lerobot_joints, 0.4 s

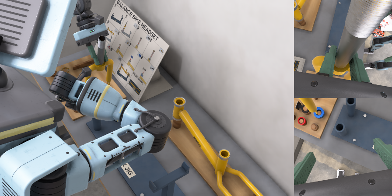R joints 101 13 -86 125 -129 97 -94, 391 35 242, 44 17 -88, 36 -93 0, 110. L joints 91 30 -48 89 -80 92 -49, 525 87 334, -14 -63 -76, -97 23 -1, 25. Torso joints 427. Base. Camera -160 -758 1276, 51 46 -73, 68 -73 2
{"right_j1.pos": 100.9, "right_j2.pos": 12.7, "right_j3.pos": -85.6, "right_j4.pos": 124.9, "right_j5.pos": -128.7, "right_j6.pos": 97.4, "right_j7.pos": -94.1, "right_grip.pos": 100, "left_j1.pos": 91.4, "left_j2.pos": 29.8, "left_j3.pos": -48.2, "left_j4.pos": 89.0, "left_j5.pos": -80.3, "left_j6.pos": 92.2, "left_j7.pos": -49.0, "left_grip.pos": 23, "t1.pos": 426.7, "forward.pos": 0.0, "left.pos": 0.0, "turn_left.pos": 0.0}

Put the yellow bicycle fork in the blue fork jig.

{"right_j1.pos": 100.9, "right_j2.pos": 12.7, "right_j3.pos": -85.6, "right_j4.pos": 125.0, "right_j5.pos": -128.8, "right_j6.pos": 97.5, "right_j7.pos": -94.0, "right_grip.pos": 100, "left_j1.pos": 85.8, "left_j2.pos": 29.3, "left_j3.pos": -43.6, "left_j4.pos": 91.9, "left_j5.pos": -74.9, "left_j6.pos": 86.1, "left_j7.pos": -48.5, "left_grip.pos": 0, "t1.pos": 426.8, "forward.pos": 0.1, "left.pos": 0.1, "turn_left.pos": 0.0}
